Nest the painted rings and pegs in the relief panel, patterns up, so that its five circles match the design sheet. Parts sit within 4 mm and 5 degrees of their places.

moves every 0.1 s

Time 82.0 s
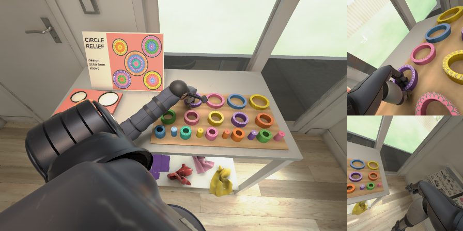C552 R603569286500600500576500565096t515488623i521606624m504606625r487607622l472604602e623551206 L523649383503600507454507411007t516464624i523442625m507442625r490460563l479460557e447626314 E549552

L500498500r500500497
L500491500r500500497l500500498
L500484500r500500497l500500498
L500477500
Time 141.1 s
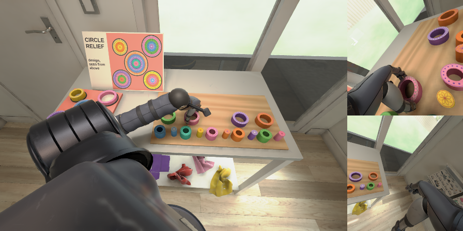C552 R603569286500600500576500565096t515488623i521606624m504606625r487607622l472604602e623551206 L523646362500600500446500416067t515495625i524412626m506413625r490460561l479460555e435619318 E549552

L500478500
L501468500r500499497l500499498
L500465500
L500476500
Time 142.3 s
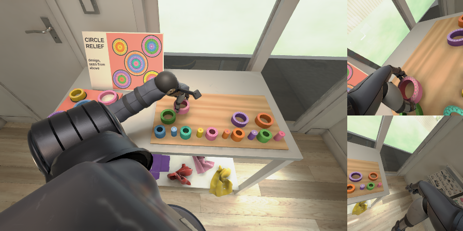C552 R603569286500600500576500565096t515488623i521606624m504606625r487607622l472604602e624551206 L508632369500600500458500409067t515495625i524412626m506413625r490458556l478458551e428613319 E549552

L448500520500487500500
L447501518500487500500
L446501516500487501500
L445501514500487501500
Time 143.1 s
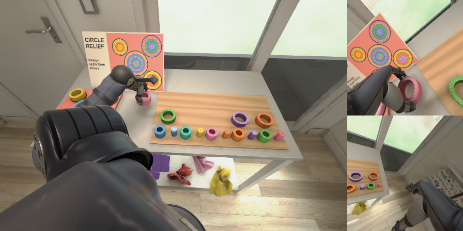C552 R603569286500600500576500565096t515488623i521606624m504606625r487607622l472604602e623551206 L462632381500600500494500400067t515495625i524412626m506413625r490458556l478458551e412611298 E549552

L444501503500488500500e490497476
L444501500500489501500e490496476
L445501498500489501500e492497477
L445501495500489501500e494498478
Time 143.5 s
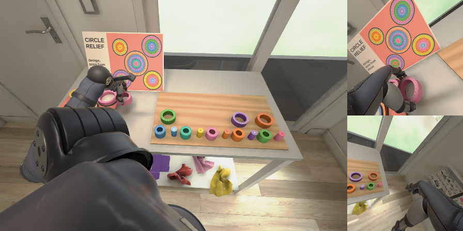C552 R603569286500600500576500565096t515488623i521606624m504606625r487607622l472604602e624552206 L438633382501600500511499401067t515495625i524412626m506413625r490458556l478458551e408610288 E549552

L445501493500489501500e495498478
L445501491500489500500e495497479
L445501489500489500500e495497480
L446501487500489501500e496496480
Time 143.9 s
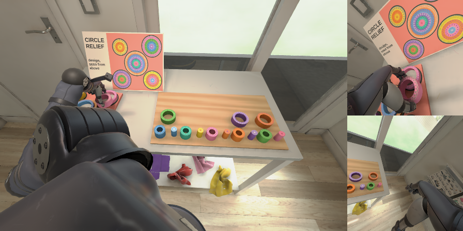C552 R603569286500600500576500565096t515488623i521606624m504606625r487607622l472604602e623551206 L414633378501600500527499404067t515495625i524412626m506413625r490458556l478458551e406609279 E549552

L447501485501490501500
L447501482500490500500
L448501480500490500500
L449501478500490501500t499480499r499499500
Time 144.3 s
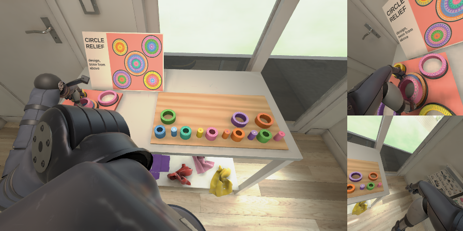C552 R603569286500600500576500565096t515488623i521606624m504606625r487607622l472604602e624552206 L391634371501600500541500409067t515495625i524412626m506413625r490458556l478458551e405607271 E549552

L450501477500491501500
L453500477500491500500
L457501478500492500500
L467502482500494500500
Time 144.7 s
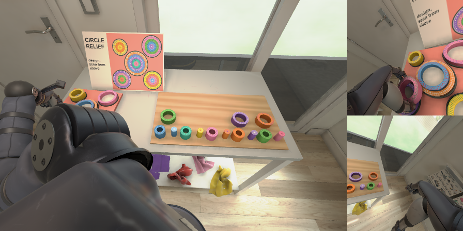C552 R603569286500600500576500565096t515488623i521606624m504606625r487607622l472604602e624552206 L371635361501600500553500415067t514495625i524412626m506413625r489457556l478458551e404605265 E549552

L476503486500496501500t502480499
L487502492500498501500
hold
hold
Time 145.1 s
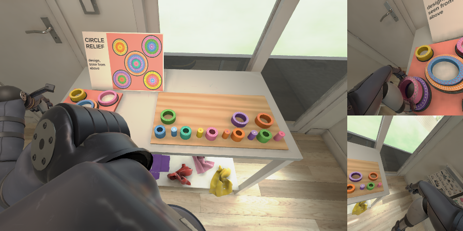C552 R603569286500600500576500565096t515488623i521606624m504606625r487607622l472604602e624552206 L364635357500600500556500417067t515495625i524412626m506413625r489457556l478458551e404604263 E549552

hold
hold
L501504501500498500500
L501508501501496500500
L500508500501490500500
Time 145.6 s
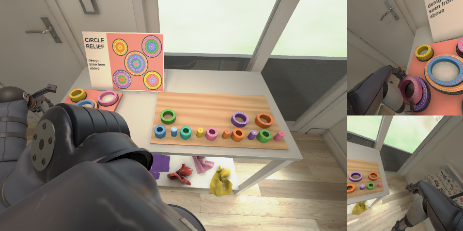C552 R603569286500600500576500565096t515488623i521606624m504606625r487607622l472604602e624552206 L364637357500600501558500419067t515495625i524412626m506413625r489457556l478458551e405606263 E549552

L500504500500484500500
L500502500500481501500
L500502500500481501500
L501503500500481500500
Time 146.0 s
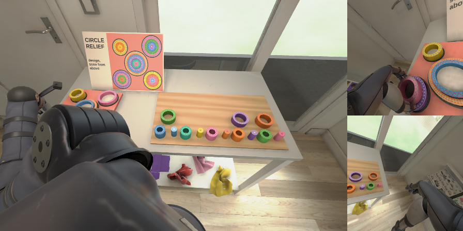C552 R603569286500600500576500565096t515488623i521606624m504606625r487607622l472604602e623552206 L364639357500600501577501436067t515495625i524412626m506413625r489457556l478458551e408610266 E549552

L501503500499482500500
L500505500499489500500
L500508500t501485500i499508500m500508499
L500506500t500495500i500503500m500503500
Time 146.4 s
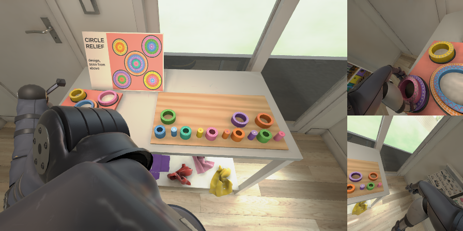C552 R603569286500600500576500565096t515488623i521606624m504606625r487607622l472604602e623552205 L364641357500600500587500450067t515495625i524412626m506413625r489457556l478458551e410612270 E549552

L500503500500500500500t500501500i500499500m500499500
L500502500t500502500i500498500m500498500
Lt500503500i500496500m500496500
Lt500503500i500496500m500496500
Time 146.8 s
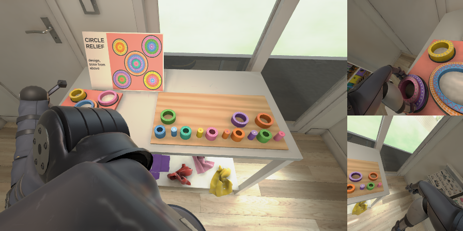C552 R603569286500600500576500565096t515488623i521606624m504606625r487607622l472604602e623552206 L364642357500600500587500450073t515498625i524410626m506410625r489457556l478458551e410613270 E549552

Lt500505500i500494500m500492500r500501502l500501501
Li500495500m500494500r500502506l501502505
Lt500503500r500501505l500501504
L500499500l500501503
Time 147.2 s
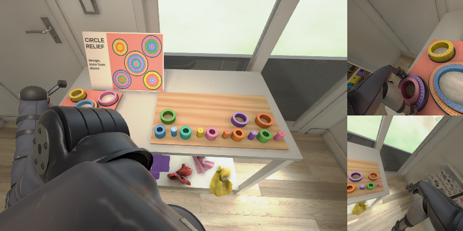C552 R603569286500600500576500565096t515488623i521606624m504606625r487607622l472604602e624552206 L364642357500600500587500450085t515503625i524403626m506403625r490459561l478460555e410613270 E549552

L503490501500501500500r500500502l500500502
L509481504500502500500r500500502e493494501
L526484511500506500500l501500502e496497503
L542492519500510500500r500500502e501502506
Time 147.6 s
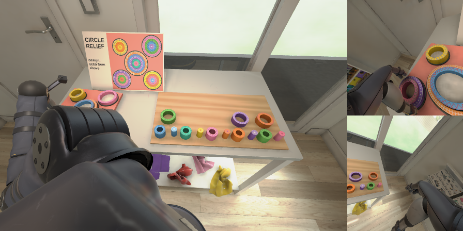C552 R603569286500600500576500565096t515488623i521606624m504606625r487607622l472604602e624551206 L370637360500600500585501447085t515504625i524403626m506403625r490459563l478460557e408611270 E549552

L551498522500512500500l501500502
L553500522500513500500
L553500520500514499500r500501501l500500501
L553500518500514499500
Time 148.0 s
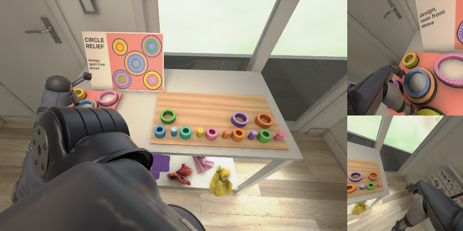C552 R603569286500600500576500565096t515488623i521606624m504606625r487607622l472604602e623551206 L392636369499600501573501432086t515504625i524403626m506403625r490459565l479460559e411614274 E549552

L554500517500514500500r500501501e503503513
L555500516500515500500e502501514
L554500515500515499500e503502515
L554500514500515499500e504503517
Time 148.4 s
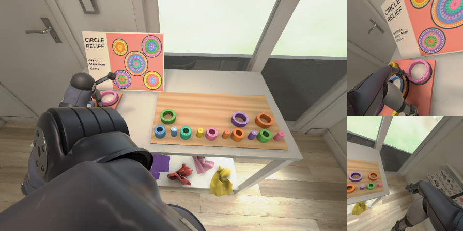C552 R603569286500600500576500565096t515488623i521606624m504606625r487607622l472604602e623551206 L415637376499600501557501418086t515504625i524403626m506403625r490460566l478461559e412615280 E549552

L555500512500515499500e504502519
L555500511500516499500
L555500509500516500500
L556500508500516500500
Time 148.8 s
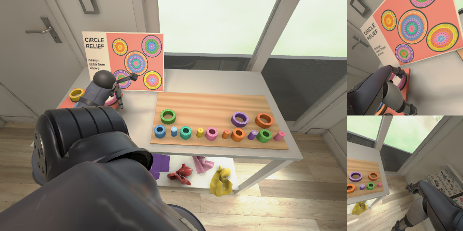C552 R603569286500600500576500565096t515488623i521606624m504606625r487607622l472604602e624551206 L439637380499600500536501407086t515504625i524403626m506403625r490460566l478461559e414616289 E549552

L556500507500516499500
L556500506500516499500
L556499504500517499500e508498526
L556500502500517500500e509497527
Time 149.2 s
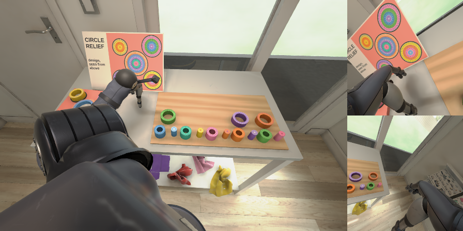C552 R603569286500600500576500565096t515488623i521606624m504606625r487607622l472604602e623551206 L463636383500600500512500401086t515504625i524403626m506403625r490460566l478461559e418616299 E549552

L556500500500516500500e513499526
L556500499500516499500e516500526
L556500498500516499500
L556500497500516499500
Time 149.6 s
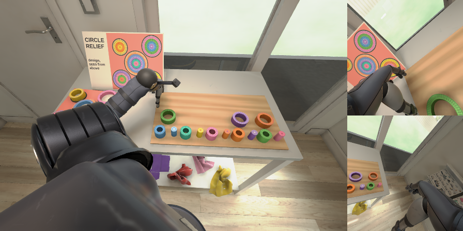C552 R603569286500600500576500565096t515488623i521606624m504606625r487607622l472604602e623551206 L487637383499600500488500401086t515504625i524403626m506403625r490460566l478461559e424616311 E549552

L557500495500516499500
L557500494500516499500
L556500492500515499500
L556500491500515499500
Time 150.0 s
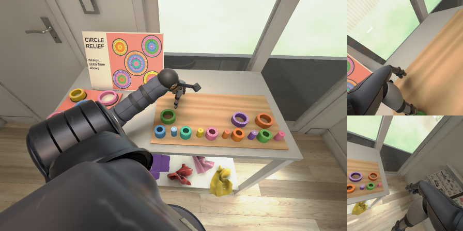C552 R603569286500600500576500565096t515488623i521606624m504606625r487607622l472604602e623551206 L511637380499600500466500406086t515504625i524403626m506403625r490460566l478461559e436617321 E549552

L556500489500515499500
L555499488500515499500
L555500487500514499500
L555500486500514500500
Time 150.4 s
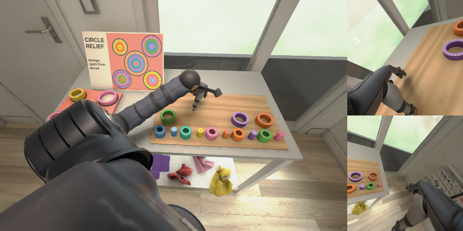C552 R603569286500600500576500565096t515488623i521606624m504606625r487607622l472604602e623551206 L535637375500600500446500416086t515504625i524403626m506403625r490460566l478461559e452618327 E549552

L554500484500514500500
L554499483500513499500
L553500481500512499500
L552500481500512499500
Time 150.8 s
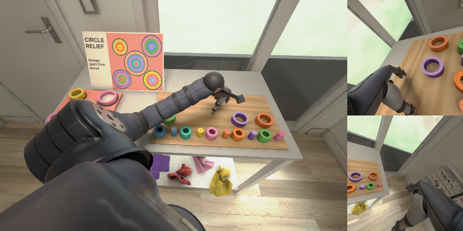C552 R603569286500600500576500565096t515488623i521606624m504606625r487607622l472604602e623551206 L558637368500600500431500428086t515504625i524403626m506403625r490460566l478461559e470619329 E549552

L549500481500512499500
L545500482500510499500
L535501484500508500500
L525501488500506500500
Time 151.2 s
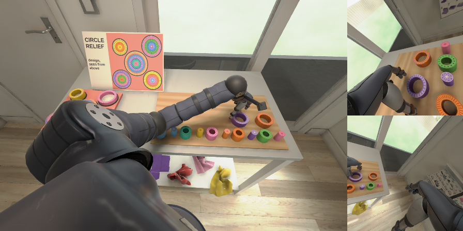C552 R603569286500600500576500565096t515488623i521606624m504606625r487607622l472604602e623551206 L577637360499600500421500439086t515504625i524403626m506403625r490460566l478461559e485617329 E549552

L513501494
L504500499
L500500500
hold
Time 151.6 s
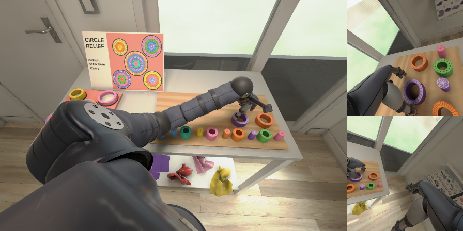C552 R603569286500600500576500565096t515488623i521606624m504606625r487607622l472604602e624551206 L581637359500600500419500441086t515504625i524403626m506403625r490460566l478461559e488617328 E549552

L500501500
L500509500
L500517500
L500520500
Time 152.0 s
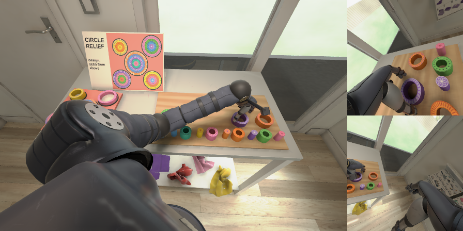C552 R603569286500600500576500565096t515488623i521606624m504606625r487607622l472604602e623551206 L581642359500600500419500441086t515504625i524403626m506403625r490460566l478461559e487618327 E549552

L500517500
L500511500
hold
hold
Lt500497500i500503500m500504500
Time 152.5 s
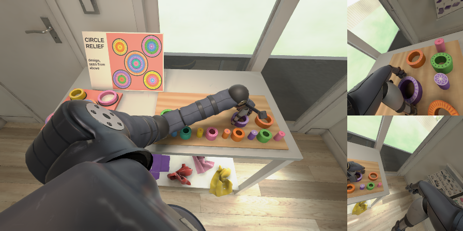C552 R603569286500600500576500565096t515488623i521606624m504606625r487607622l472604602e623551206 L581646359500600500419500441086t515504625i524403626m506403625r490460566l478461559e486619326 E549552

Lt500489500i500510500m500511500
Lt500497500i499500500m500501500
Lt500495500i500502500m500502500r500500499l501500499
Lt501488500i499506500m500506499r500500497l501500498
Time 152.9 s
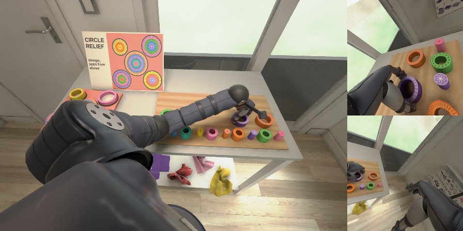C552 R603569286500600500576500565096t515488623i521606624m504606625r487607622l472604602e623551206 L581646359500600500419500441073t515496625i524408626m506408626r490460565l479461559e486619326 E549552

Lt501479499i499512500m500512499l501500497
Lr500500497
Lt501481499i500511500m500511499r500500497l501500498
Ll500500498
Lr500500497l500500498
L500497500l500500498
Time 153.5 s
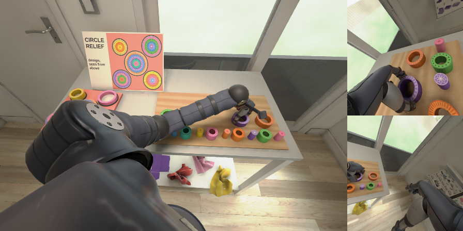C552 R603569286500600500576500565096t515488623i521606624m504606625r487607622l472604602e623551206 L581646359500600500419500441067t515494625i524411626m506411625r490460560l479460555e486619326 E549552

L499488500t500480498r500499497l500499498
L499477500
L500467499i499510500r500499498l500499498
L501464499
